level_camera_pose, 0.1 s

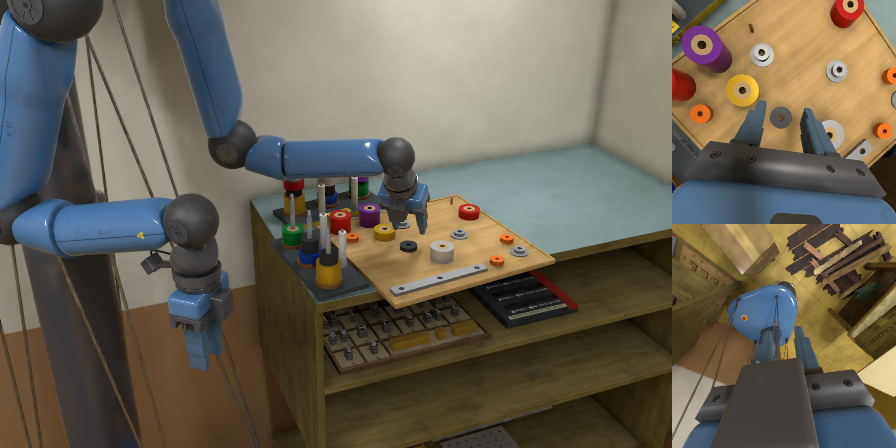R -203 684 915, 0 100 0, -35 0 -94, 30. L 151 742 1446, 19 88 44, 92 0 -39, 49. Base. Camera 808, -1 46 89, 100 1 0
R449671479500600500465500406030 L538685611519588544592500461049 B500500500

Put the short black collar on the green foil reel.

L537690611519588544592500461049
